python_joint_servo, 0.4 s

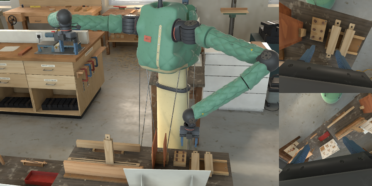R joints 96 61 -78 120 -79 103 -120, 640 -296 676, 0 0 -100, 0 100 0, 110. L joints 77 76 -120 120 70 -57 73, 479 448 170, -10 -5 -99, -42 91 -1, 68. Torso joints 926. Base. Camera 1813 1067 1231, -73 -53 -44, -57 82 -4
right.servo_j([1.681, 1.070, -1.364, 2.095, -1.374, 1.803, -2.089])
right.gripper.move(0.110)
left.servo_j([1.347, 1.335, -2.090, 2.094, 1.221, -1.002, 1.281])
left.gripper.move(0.068)
torso.move(0.926)
base.move(0.000, 0.000, 0.000)

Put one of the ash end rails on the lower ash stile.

left.servo_j([1.292, 1.327, -2.147, 1.884, 1.600, -1.015, 0.902])
